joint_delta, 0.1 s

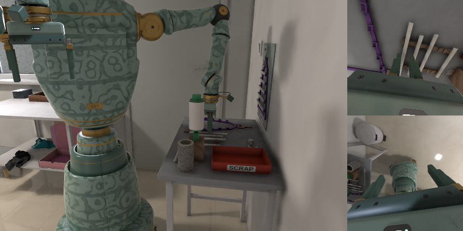R joints 119 34 -95 116 -109 107 -133, 427 -112 339, 0 0 -100, 0 -100 0, 110. L joints 9 104 -67 124 57 -31 -63, 195 476 46, 0 0 -100, 85 -52 0, 20. Torso joints 252. Base. Camera 1089 -22 416, -90 33 -30, 35 94 -1

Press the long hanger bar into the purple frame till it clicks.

L502469486483464494530500 B500500500
